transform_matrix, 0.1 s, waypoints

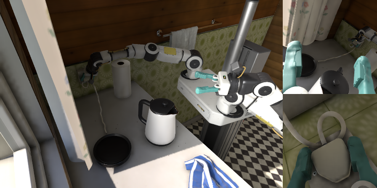R 698 -342 153, 35 -45 -82, 93 18 30, 48. L 354 253 410, 85 -52 -7, -51 -85 11, 72. Camera 723 674 747, -28 -75 -60, -94 35 0
right matrix: -0.011 0.935 0.355 0.698 0.872 0.183 -0.453 -0.342 -0.489 0.304 -0.818 0.153; gripper: 0.048
left matrix: 0.117 -0.511 0.852 0.354 0.058 -0.853 -0.519 0.253 0.991 0.111 -0.070 0.410; gripper: 0.072

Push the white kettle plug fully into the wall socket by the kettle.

right matrix: -0.005 0.932 0.363 0.698 0.866 0.185 -0.464 -0.343 -0.499 0.312 -0.808 0.153; gripper: 0.066
left matrix: 0.116 -0.511 0.852 0.355 0.058 -0.853 -0.519 0.251 0.992 0.110 -0.070 0.410
